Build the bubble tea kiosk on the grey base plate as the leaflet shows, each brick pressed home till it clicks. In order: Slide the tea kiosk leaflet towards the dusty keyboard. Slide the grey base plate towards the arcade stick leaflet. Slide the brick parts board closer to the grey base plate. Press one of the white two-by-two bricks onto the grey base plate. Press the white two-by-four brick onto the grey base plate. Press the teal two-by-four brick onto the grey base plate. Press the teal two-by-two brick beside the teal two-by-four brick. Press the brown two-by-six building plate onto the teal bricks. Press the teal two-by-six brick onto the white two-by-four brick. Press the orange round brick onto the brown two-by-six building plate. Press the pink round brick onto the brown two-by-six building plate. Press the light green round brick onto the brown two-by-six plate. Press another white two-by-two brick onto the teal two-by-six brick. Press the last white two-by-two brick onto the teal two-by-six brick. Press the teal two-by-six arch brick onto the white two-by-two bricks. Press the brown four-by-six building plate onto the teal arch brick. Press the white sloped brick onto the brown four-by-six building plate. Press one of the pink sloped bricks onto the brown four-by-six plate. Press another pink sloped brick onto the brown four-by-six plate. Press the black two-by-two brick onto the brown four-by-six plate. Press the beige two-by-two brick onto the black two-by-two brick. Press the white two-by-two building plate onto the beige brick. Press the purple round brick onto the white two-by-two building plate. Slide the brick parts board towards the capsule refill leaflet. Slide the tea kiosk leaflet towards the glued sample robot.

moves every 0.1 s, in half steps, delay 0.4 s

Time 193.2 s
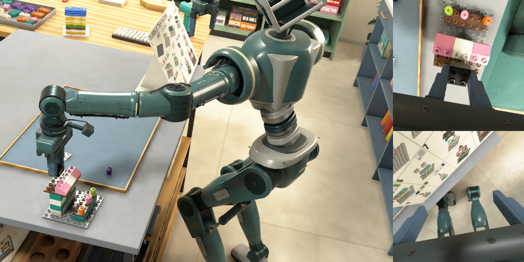C534 R531692694501600500566500575110e596647728 L434720497499600499478499402030e508666512

L500508500
L500506500
L500504500
hold
hold
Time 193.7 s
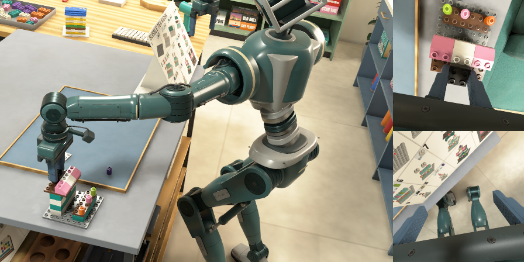C534 R531692694501600500566500575110e596647728 L434725497499600499478499402030e509667512

hold
L502500500
hold
hold
L500500500
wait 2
L500506500
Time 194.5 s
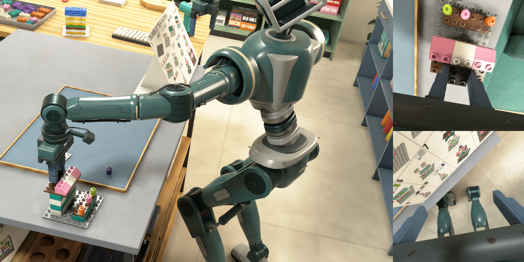C534 R531692694501600500566500575110e596647728 L435726497499600499478499402030e509667512

L500512500
L500514500
L500518500
L500518500
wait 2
L500518500501502496500
L500522500
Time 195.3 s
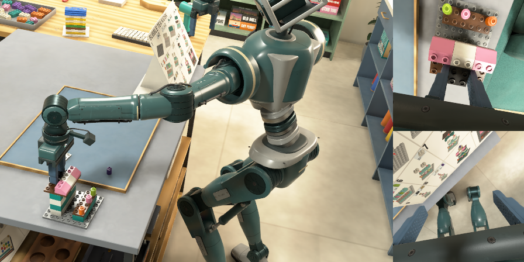C534 R531692694501600500566500575110e596647728 L435727497498600499479499402030e509667512

hold
L500522500
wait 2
L500512500501500496500
L500502500501500496510
L500500500500500498508
hold
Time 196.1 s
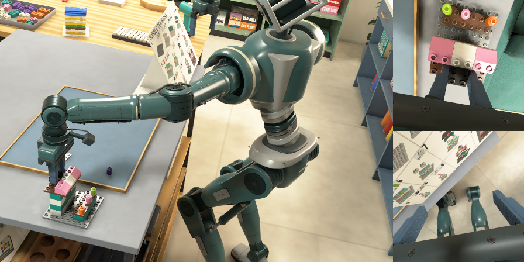C534 R532692694501600500566500575110e596647728 L435727497499600500478499402030e508667512

hold
hold
hold
L502496502
L501476504
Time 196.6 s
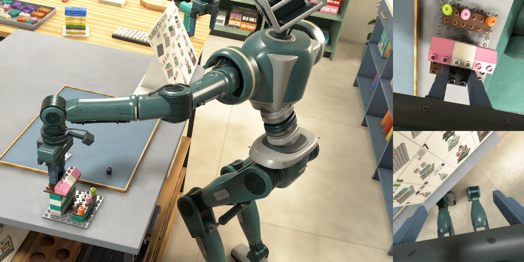C534 R531692694501600500566500575110e596647728 L435727497500600500478500402030e508667512

L506456511500498498500
L521456544498488498500e527486488
L536468579499478496504
L543478602499472494500
L546486608500470492503
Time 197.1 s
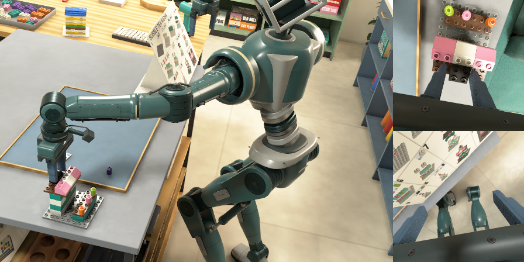C534 R531692694501600500566500575110e596647728 L435723498500600500479500402038e508666512

L546492608502470492500
L548498611501470494500e511494496
L548504611501470494500e502500498
L545510612502470492500e493502503
L544516610504472493500e487504505
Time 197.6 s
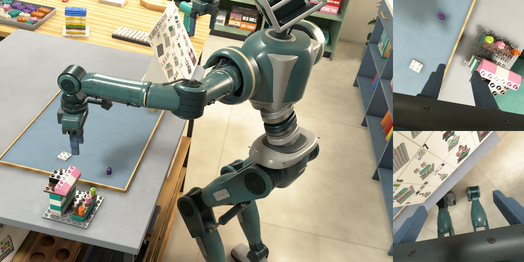C534 R531692694501600500566500575110e596647728 L446716522505600500501499400044e516661509

L545520612504472493500e480506508
L546524610503470495500e473512511
L546526610503470495500e466518513
L546528610504470493500e457526517
L544528610503472495500
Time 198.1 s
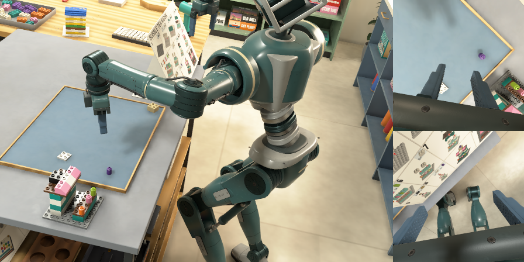C534 R531692694501600500566500575110e596647728 L459718552510599503528500404044e517660509

L544528610505472495500
L544528608505470495500
L544528608503470495500
L542528607505472495500
L544528608505472497500
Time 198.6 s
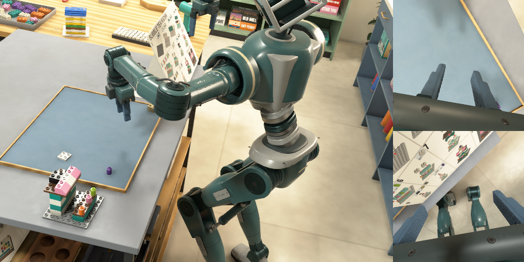C534 R531692694501600500566500575110e596647728 L472725582514599508554500416044e506666514

L544526608505472497500
L541526603505472497500
L537524594505474497500e459554575
L528518570505480497500
L515510542502488498500
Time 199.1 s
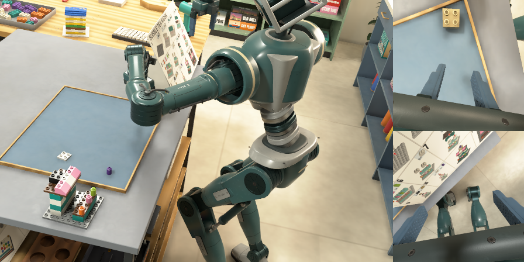C534 R531692694501600500566500575110e596647728 L484733612515598516574500433044e490681527

L508506520
L501502504502498500500
hold
hold
L502514498
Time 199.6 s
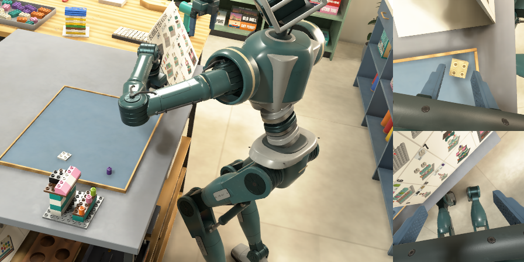C534 R531692694501600500566500575110e596647728 L492738631514597522585500448044e480695545

L505528497500502500500
L503534497
L500530500
L500522500
L500512500
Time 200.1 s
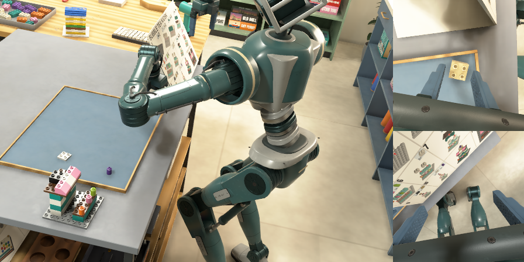C534 R531692694501600500566500575110e596647728 L493740631514597522585500448044e480695544

hold
hold
L500500500500500500475
hold
hold
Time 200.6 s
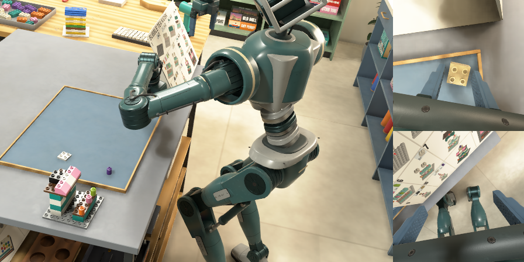C534 R531692694501600500566500575110e596647728 L493746631514596522585500447044e481697544

hold
hold
hold
hold
hold
L500476498
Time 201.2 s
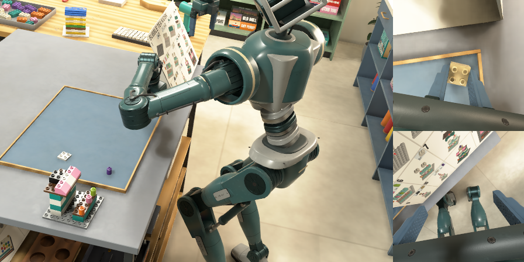C534 R531692694501600500566500575110e596647728 L493746631514596522585500447030e481697544

L497452493500496500500
L483446464500484500500
L470450432500472500500
L460458410500464500500
L455464398500458500500
L453468396500456498500
L454470394500458500500
